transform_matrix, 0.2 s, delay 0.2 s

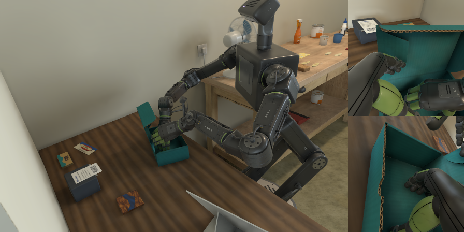R 490 -9 17, 1 1 -100, 28 96 2, 79, tips 15 0 124, 21 94 125, 4 94 126, -13 95 122, -27 92 108. L 502 61 142, 11 -70 -71, -99 -17 1, 96, tips 16 13 123, 21 -106 124, 4 -104 125, -12 -107 122, -28 -105 102. Base. Camera 520 1039 778, -6 -87 -49, -99 12 -10
right matrix: -0.959 0.284 0.014 0.490 0.284 0.959 0.012 -0.009 -0.010 0.015 -1.000 0.017; gripper: 0.079; thumb: 0.015 0.000 0.124; index: 0.021 0.094 0.125; middle: 0.004 0.094 0.126; ring: -0.013 0.095 0.122; little: -0.027 0.092 0.108
left matrix: 0.122 -0.986 0.113 0.502 -0.699 -0.166 -0.696 0.061 0.705 0.006 -0.710 0.142; gripper: 0.096; thumb: 0.016 0.013 0.123; index: 0.021 -0.106 0.124; middle: 0.004 -0.104 0.125; ring: -0.012 -0.107 0.122; little: -0.028 -0.105 0.102
base: 0.000 0.000 0.000

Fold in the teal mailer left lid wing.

right matrix: -0.958 0.288 -0.005 0.488 0.288 0.958 -0.012 -0.011 0.001 -0.013 -1.000 0.002; gripper: 0.080; thumb: 0.015 0.004 0.125; middle: 0.001 0.104 0.126; little: -0.028 0.096 0.106
left matrix: 0.121 -0.986 0.112 0.448 -0.698 -0.164 -0.697 0.114 0.706 0.006 -0.709 0.160; thumb: 0.015 0.013 0.123; index: 0.022 -0.106 0.124; middle: 0.004 -0.107 0.125
